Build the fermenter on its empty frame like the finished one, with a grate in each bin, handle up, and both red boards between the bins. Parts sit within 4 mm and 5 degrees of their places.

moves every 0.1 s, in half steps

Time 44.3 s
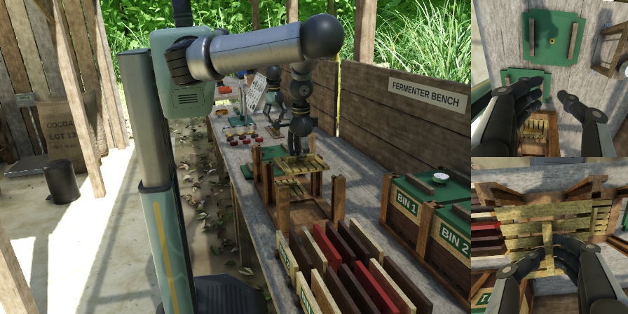C522 R550610517499600505484495599008t500486644i523512646m500512646r477512646e548511445 L542617651499600500599501516024t500522645i523480647m500480647r477480647e483517683

R497522494506502499500
R497538494
R499550496
R498570498e508542509
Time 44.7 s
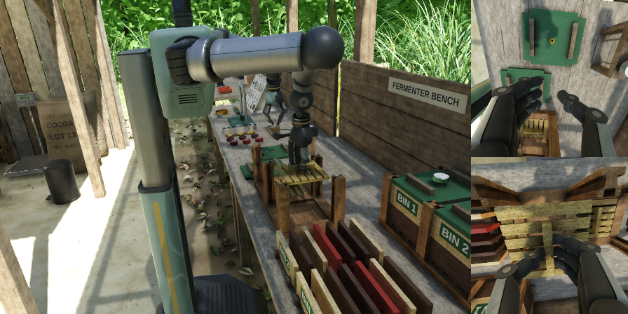C522 R550620516499600508485492599008t500486644i523512646m500512646r477512646e548517444 L542617651500600500599500516024t500522645i523480647m500480647r477480647e483517683

R498588498e506552513
R498596498e505564515
R498598498e502564514
R497592496e500556514
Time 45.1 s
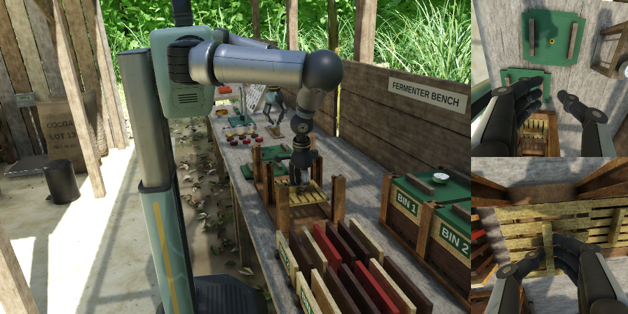C522 R550638516499600507485493599008t500486644i523512646m500512646r477512646e549530447 L542617652500600500599500516024t500522645i523480647m500480647r477480647e483517683

R497584496
R498560498
R498536498
R498516498
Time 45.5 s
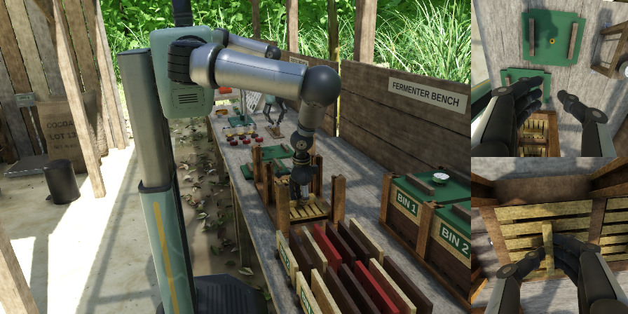C522 R550653516499600507485493599008t500486644i523512646m500512646r477512646e548539450 L542617651499600500599500516024t500522645i523480647m500480647r477480647e483517683

R498504498
hold
R500498498
hold
hold
R498498498
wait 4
R498500500
hold
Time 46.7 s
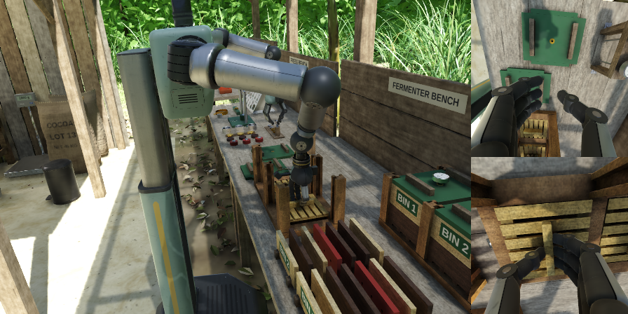C522 R550654516499600508485492599008t500486644i523512646m500512646r477512646e548540450 L542617651499600500599501516024t500522645i523480647m500480647r477480647e483517683

hold
hold
R500504498
R501510496502502500500
R499514496
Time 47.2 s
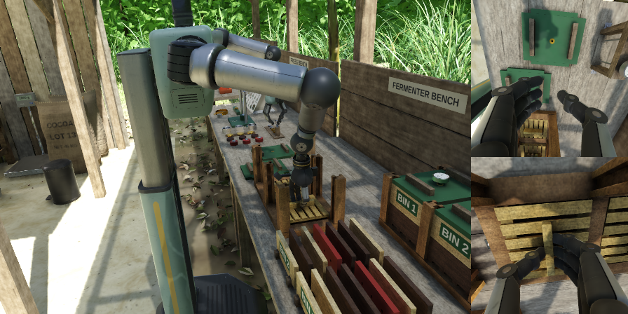C522 R550655516500600508485492599008t500486644i523512646m500512646r477512646e548541450 L542617651499600500599501516024t500522645i523480647m500480647r477480647e483517683

R499514496
R498516498
R498516500
hold
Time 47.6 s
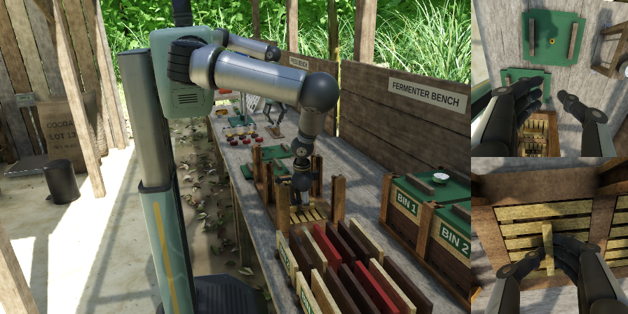C522 R550659516500600508486492599008t500486644i523512646m500512646r477512646e548543450 L542617651499600500599501516024t500522645i523480647m500480647r477480647e483517683

hold
Rt500521490i500488495m500487495r500487495
Rt500507497i500496498m500496498r500495498
Rt500499500i500501500m500501500r500501500
hold
Rm500501500r500501500
R500496498m500499500
R500478498t500499500i500501500m500501500r500501500
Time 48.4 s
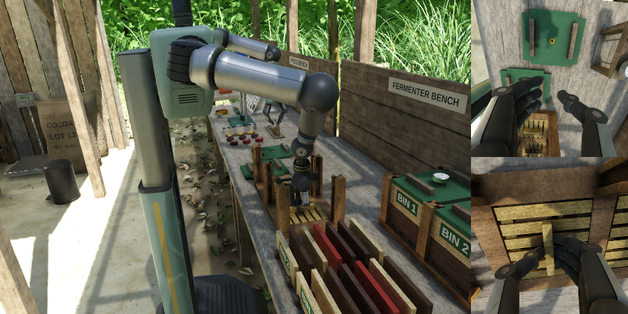C522 R550659516500600508486492599012t500484644i523514646m500514647r477514647e548543450 L542617651499600500599501516024t500522645i523480647m500480647r477480647e483517683

R498456498t500497500i500504500m500503500r500503500e505470495
R498430498t500496499m500504499e506452491
R497408496t500497500i500504500m500504500r500504500e503444485
R500396498e501438486
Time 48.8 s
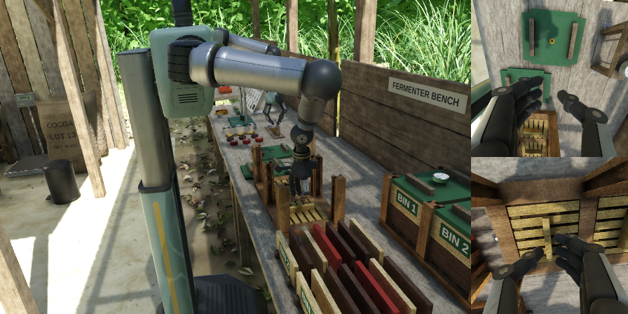C522 R550644516500600509486492599018t500481644i523517646m500517646r477517647e548534447 L542617651499600500599501516024t500522645i523480647m500480647r477480647e483517683

R499392496t500499501e500434486
R500388498t500499501e500430486
R497392496e494434487
R496408487500496502500e488440478
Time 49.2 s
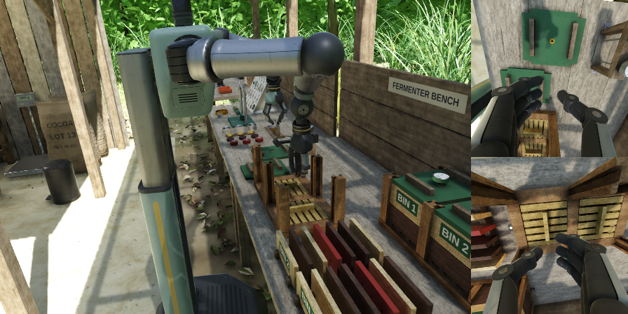C522 R550620516500600509485491599020t500480645i523518646m500518646r477518647e548519443 L542617651499600500599501516024t500522645i523480647m500480647r477480647e483517683

R493432473498490502500
R492458467498480500500
R491478461500470500500
R488490455500464500500
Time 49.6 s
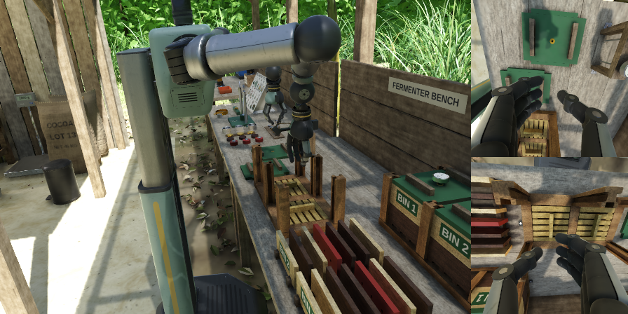C522 R549610509499600508471492595020t500480645i523518646m500518646r477518647e543511436 L542617651499600500599501516024t500522645i523480647m500480647r477480647e483516683

R487496451500462500500
R487498449500462500500
R487500448500462500500
R486500446498462498500
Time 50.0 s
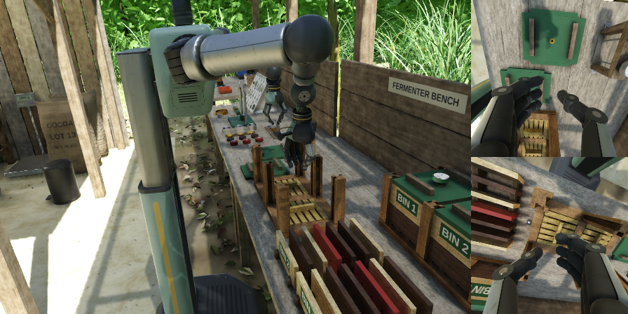C522 R546610499497600507445492583020t500480645i523518646m500518646r477518647e537511427 L542617651499600500599501516024t500522645i523480647m500480647r477480647e483516683

R486500446498462498500
R487498448500464500500
R487498448500462500500
R487500448500462500500
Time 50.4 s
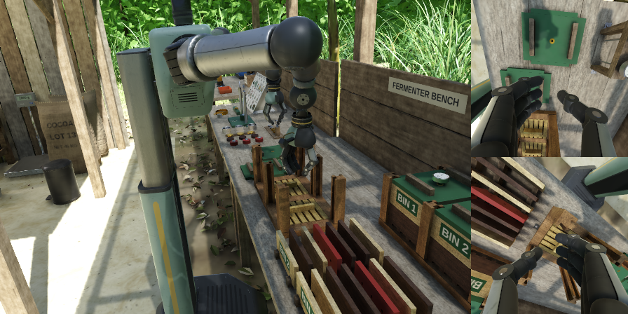C522 R544610487496600506424493565020t500480645i523518646m500518646r477518647e529511418 L542617651499600500599501516024t500522645i523480647m500480647r477480647e483516683

R486500446500462500500e462496470
R486500446500462498500
R487500448498462498500
R487504449498464500500
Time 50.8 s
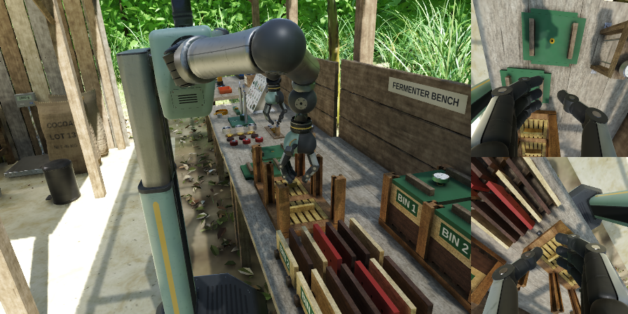C522 R541610476495600504409494540020t500480645i523518646m500518646r477518647e519512410 L542617651500600500599500516024t500522645i523480647m500480647r477480647e483517683

R487510451500464500500
R487522448500462498500
R487536448500462498500
R487560448498466500500
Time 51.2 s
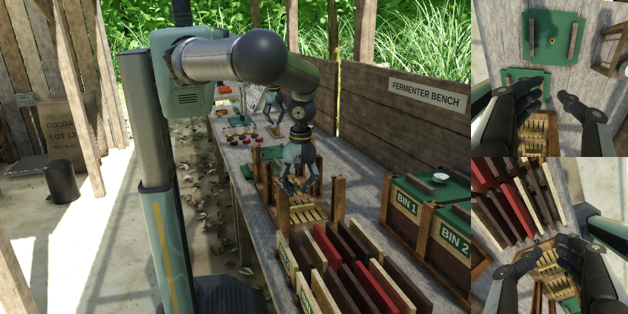C522 R538615465495600502401495513020t500480645i523518646m500518646r477518647e510516404 L542617651499600500599500516024t500522645i523480647m500480647r477480647e483517683

R485582450498470500500
R488588455500472498500e482544489 Le506500499
R490580465500472498500e484544493
R492558477500478498500e494532499
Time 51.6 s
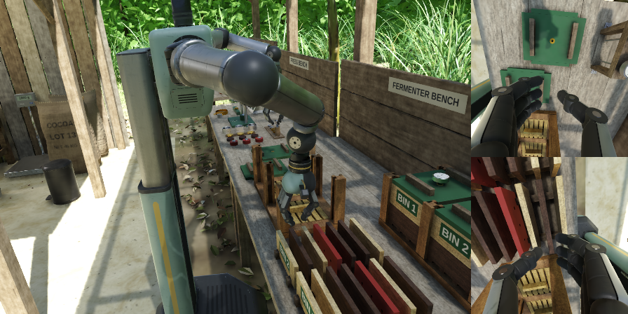C522 R536633455494600500401494492020t500480645i523518646m500518646r477518647e506524402 L542617651499600500599501516024t500522645i523480647m500480647r477480647e483517683

R496532489500488498500
R497512496500494498500
R496504501
R498500500
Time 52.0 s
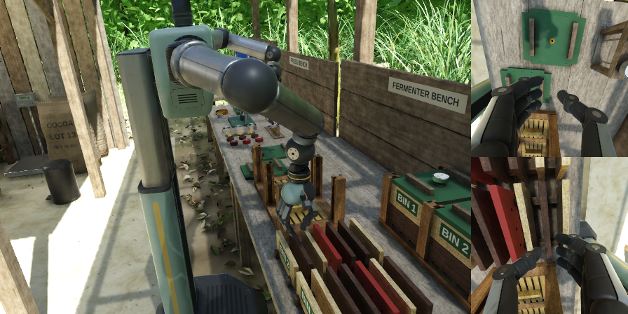C522 R535638454495600499401495485020t500480645i523518646m500518646r477518647e506526402 L542617651499600500599500516024t500522645i523480647m500480647r477480647e483517683

hold
hold
hold
R500514500
R502530500502500502500
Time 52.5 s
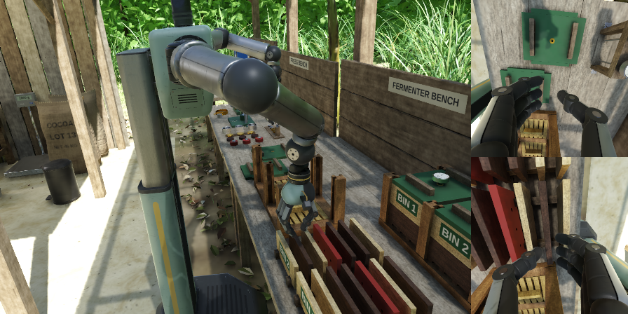C522 R536639454495600499401495485020t500480645i523518646m500518646r477518647e506527402 L542617651499600500599500516024t500522645i523480647m500480647r477480647e483517683

R502538500
R500538500
R498532500500500500500
R498524498t500502500i500499500m500499500r500498500
